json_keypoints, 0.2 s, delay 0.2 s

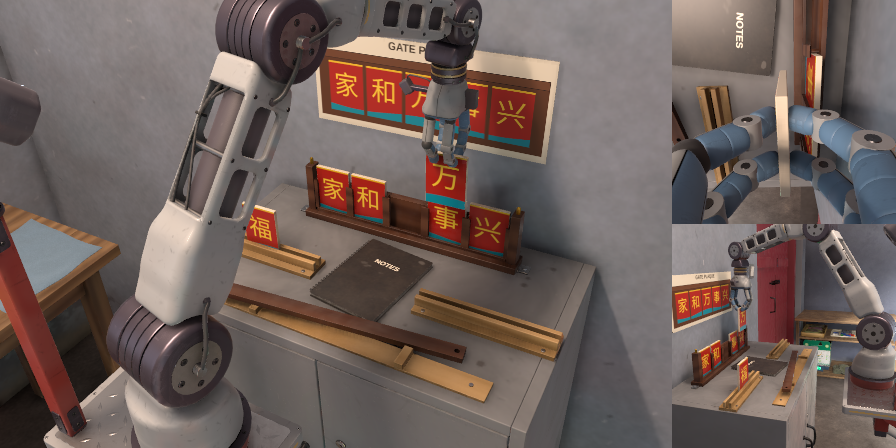R 855 -148 242, 0 0 -100, 100 0 0, 1, tips 18 -9 145, 18 8 145, -18 9 145, -18 -9 145. Base. Camera -154 -545 837, 70 44 -56, 50 -86 -6
{"arm": {"points": [855.1, -147.1, 362.1, 844.5, -147.5, 242.1, 865.8, -147.6, 242.1], "thumb": [18.1, -9.0, 145.1], "index": [18.4, 8.2, 145.2], "middle": [-18.4, 8.7, 144.7], "ring": [-18.4, -8.7, 144.8]}, "base": [0.0, 0.0, 0.000]}

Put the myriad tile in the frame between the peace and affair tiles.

{"arm": {"points": [891.4, -61.5, 362.3, 881.7, -61.4, 242.2, 901.7, -61.4, 242.3], "thumb": [18.1, 16.5, 129.4], "index": [18.4, -27.8, 121.2], "middle": [-18.4, -25.3, 122.6], "ring": [-18.4, 25.3, 121.8]}, "base": [0.3, 0.0, 0.000]}
